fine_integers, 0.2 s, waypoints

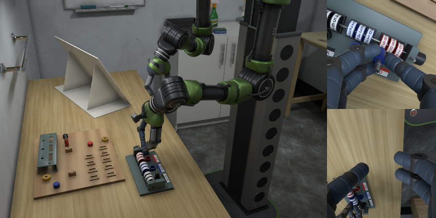R 361 0 150, 2 20 -98, -99 11 0, 31, tips 0 -24 146, 12 23 147, -12 24 147. L 500 206 84, 23 1 -97, 24 -97 5, 2, tips 0 11 145, 12 -9 146, -12 -7 146. Base. Camera 811 1077 710, -35 -81 -47, -92 39 1
36120,-49,15036,-19880,22242,2019,3107,0,-2449,14577,1151,2343,14669,-1152,2393,14681,49960,20615,8358,30755,3759,3599,196,0,1065,14461,1152,-938,14592,-1151,-744,14631,0,0,0

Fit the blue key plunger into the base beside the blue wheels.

36161,-99,15018,-19992,22149,2136,3077,0,-2491,14608,1152,2276,14655,-1151,2436,14615,48347,24271,6965,30661,4746,4066,0,0,665,14360,1151,-438,14492,-1152,-444,14531,3,-16,2
